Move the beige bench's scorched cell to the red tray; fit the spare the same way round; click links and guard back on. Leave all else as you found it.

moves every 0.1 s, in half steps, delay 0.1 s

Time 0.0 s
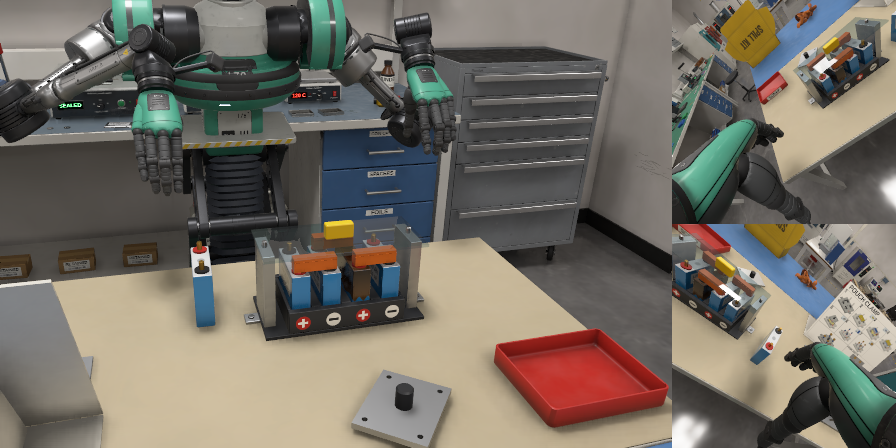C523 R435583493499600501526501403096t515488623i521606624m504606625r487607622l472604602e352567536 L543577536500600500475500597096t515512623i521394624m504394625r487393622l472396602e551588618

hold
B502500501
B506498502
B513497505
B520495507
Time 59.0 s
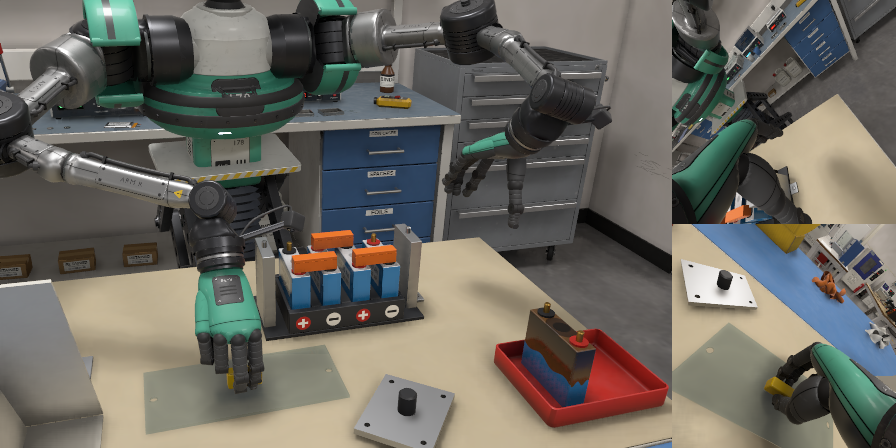C523 R473618410499600501529501404010t514533624i523558625m505559625r490540561l479540555e384553456 L563586473490600502541505409096t515518620i521392623m504387622r487387618l473395601e561525527

R508394514r500501497l500500498e495458493
R522396536e506462493
R534412559500500500500r500501498l500501498e520468491
R548430580
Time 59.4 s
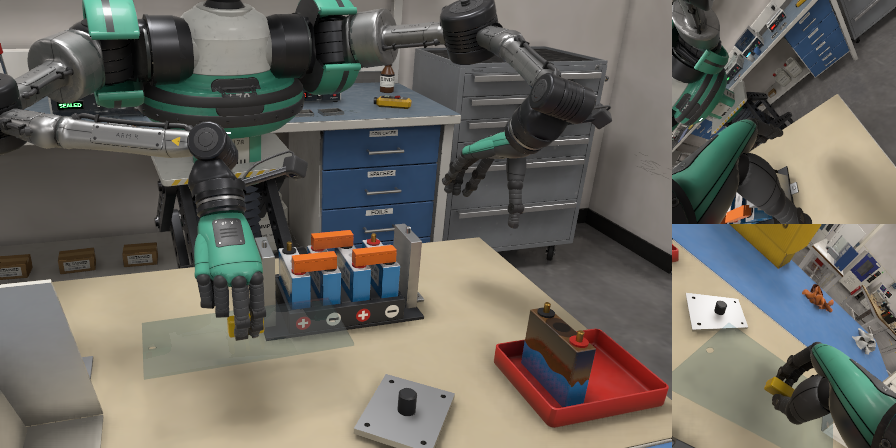C523 R476598415500600500529500404010t514533624i523558625m505559625r490541558l479541553e385546455 L563586473490600501541505409096t515518620i521392623m504387622r487387618l473395601e561525527

R553444588r500501498
R557452595501502502500
R557458597
R559460596e572482495
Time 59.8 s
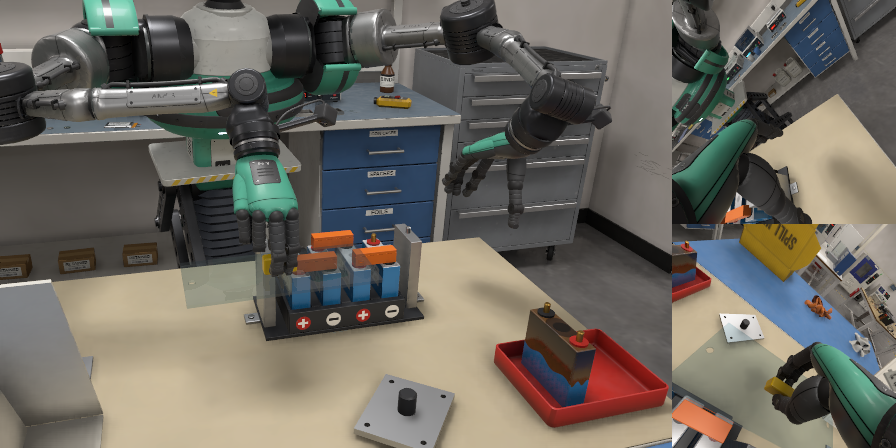C523 R486588430499600500528500404010t514533624i523558625m505559625r490542556l478541551e392544453 L563586473490600502541505409096t515518620i521392623m504387622r487387618l473395601e561525527

R559464596e576482500
R557474597e580486504
R556490593500502500500e580496509
R540516568e559508509
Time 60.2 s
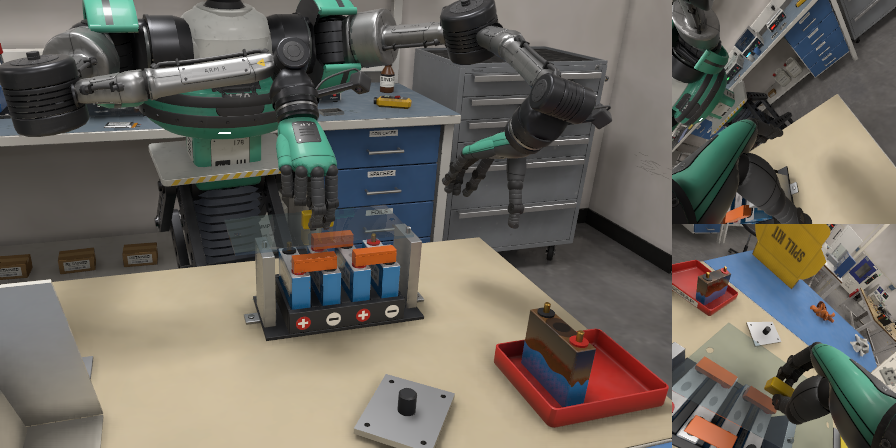C523 R498581450499600500527500404010t514533624i523558625m505559625r490542556l478541551e408541453 L563586473490600501541505409096t515518620i521392623m504387622r487387618l473395601e561525527

R523532538e532516508
R508528514e512512503
hold
hold
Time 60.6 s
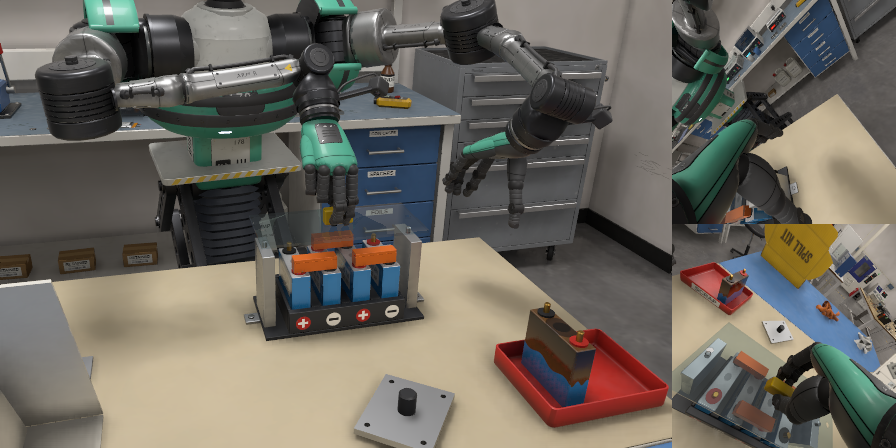C523 R504586460499600500527500404010t514533624i523558625m505559625r490542556l478541551e416543454 L563586473490600501541505409096t515518620i521392623m504387622r487387618l473395601e561525527

hold
hold
hold
R500506500
R502512499497500499500
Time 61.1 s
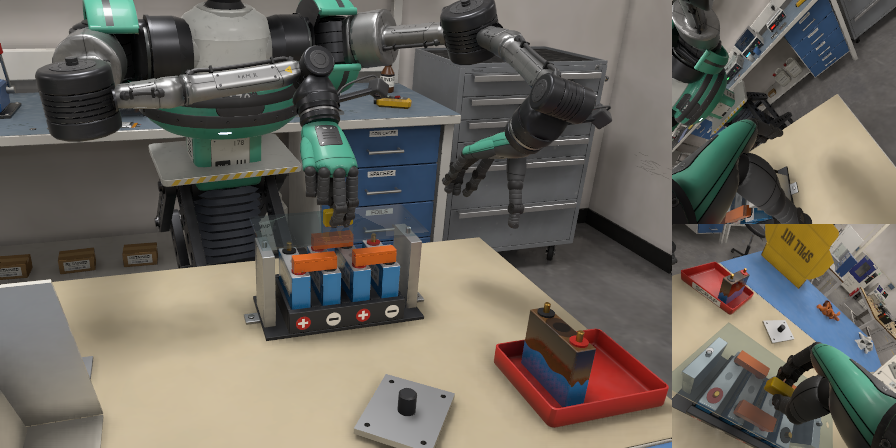C523 R504586460499600500527500404010t514533624i523558625m505559625r490542556l478541551e416543454 L563586473490600501541505409096t515518620i521392623m504387622r487387618l473395601e561525527

R502518499
R502518499
R500522500
R500522500
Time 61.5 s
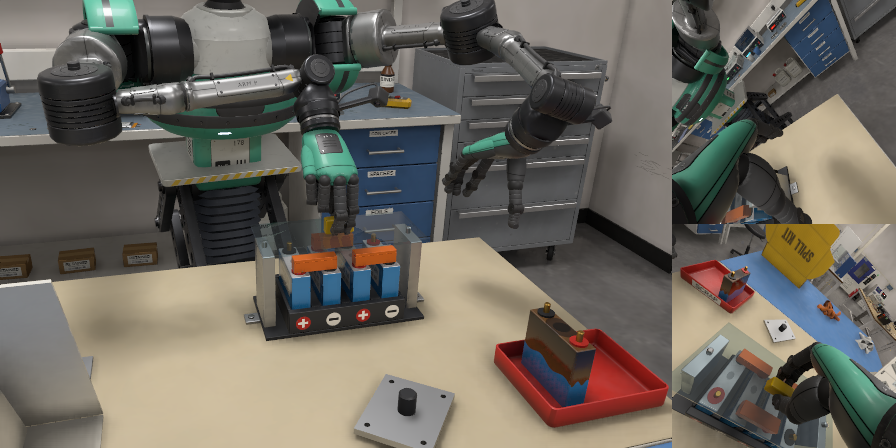C523 R504590459499600499527499404010t514533624i523558625m505559625r490542556l478541551e417544455 L563586473490600501541505409096t515518620i521392623m504387622r487387618l473395601e561525527

R500522500
R498530501
hold
hold
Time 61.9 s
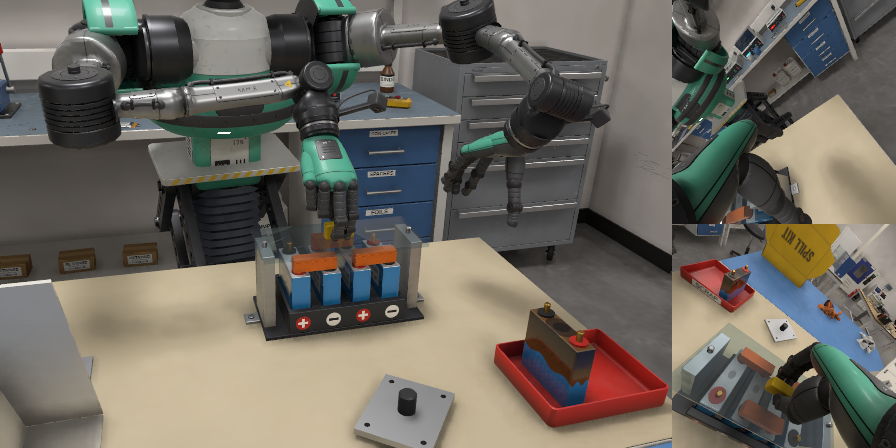C523 R504591459501600498527498404010t514534624i523559625m505559625r490542556l478541551e416546455 L562585473491600501541505409096t515518620i521392623m504387622r487387618l473395601e561525527

R500520500
R500510500
R500502500
R500494500
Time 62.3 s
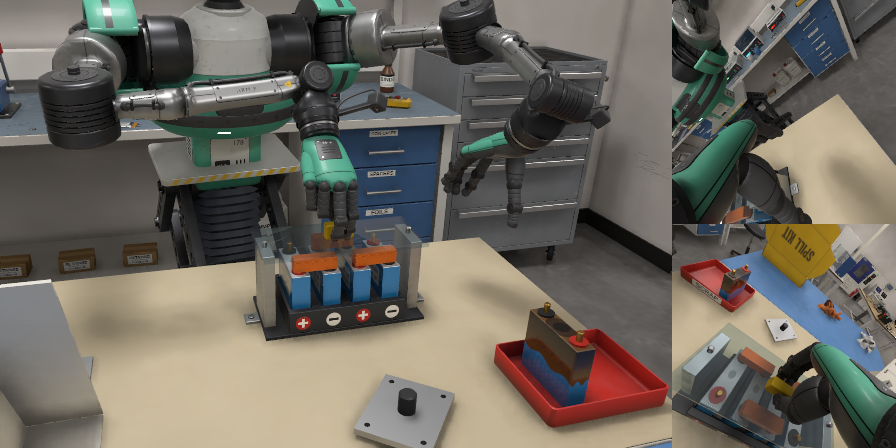C523 R504591459500600499527499404010t514534624i523559625m505559625r490542556l478541551e416546455 L563586473490600501541505409096t515518620i521392623m504387622r487387618l473395601e561525527

hold
R500494500
hold
hold
R500496500t503521492i498489496m500490495r500501500
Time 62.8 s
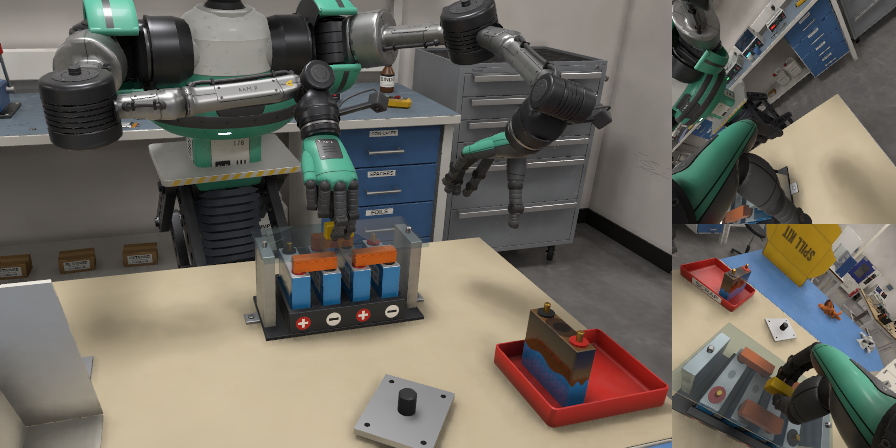C523 R504591459500600499527499404011t514533624i523559625m505559625r490542556l478541551e417546455 L563586473490600501541505409096t515518620i521392623m504387622r487387618l473395601e561525527

R500498500t501507498i500496499m500496499
Rt500499500i500501500m500501500r500499500
Rt500499500i500501500r500499500
Rt500499500i500502500m500502500
R498496501t500501500i500500499m500500499
R498478501t500498500i500503500m500503500
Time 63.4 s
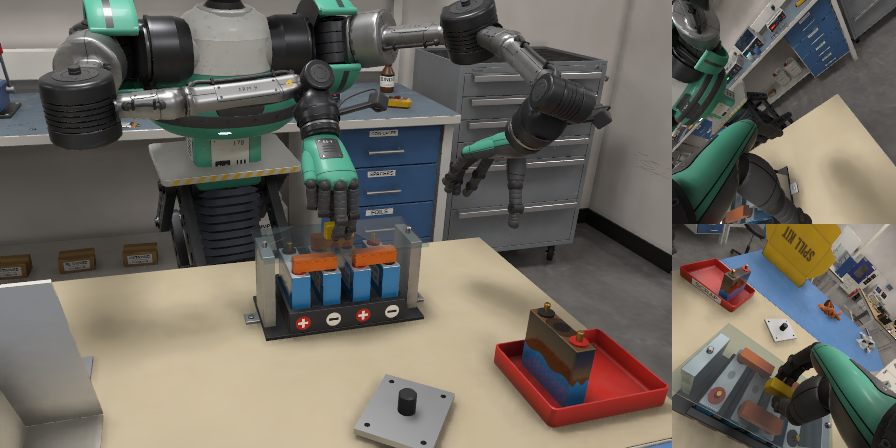C523 R504591459500600498527499404015t514531624i524561626m505561626r491542556l478541551e417545455 L563586473490600501541505409096t515518620i521392623m504387622r487387618l473395601e561525527

R496456502t501492500i500509500m500509500r500499502l500499503e499476498
R481438502t501485499i500514500m500514500r500499506e487466495
R460430502t501498500i500502500m501502500r500499505l501497504
R435440502t500498500i500502500m501502500l501499505e443462490
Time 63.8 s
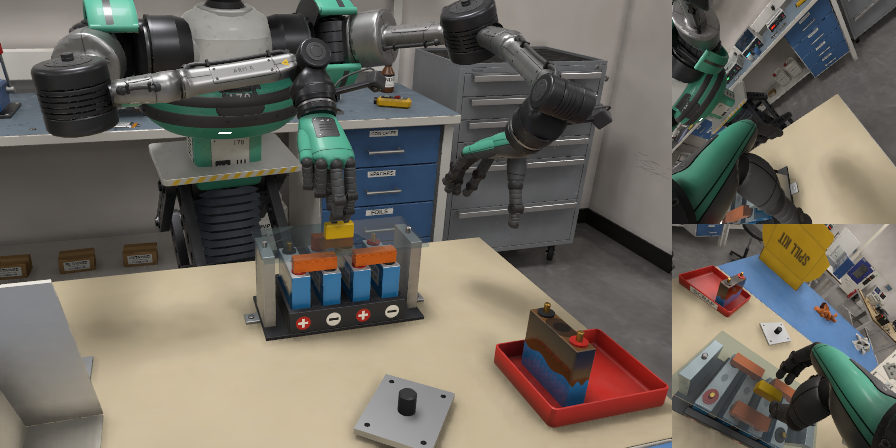C523 R502581459500600498527499404036t515521624i524571625m505571625r491540560l478540554e416541454 L563586473490600501541505409096t515518620i521392623m504387622r487387618l473395601e561525527

R424454500t500496500i500505500m501505500r500500502e429456492
R431470502t500488500i500513500m500513500e435466496
R449480503t500484500i500517500m500517500r499500502l500500502
R472490501t500487500i500513500m500513500r499500502
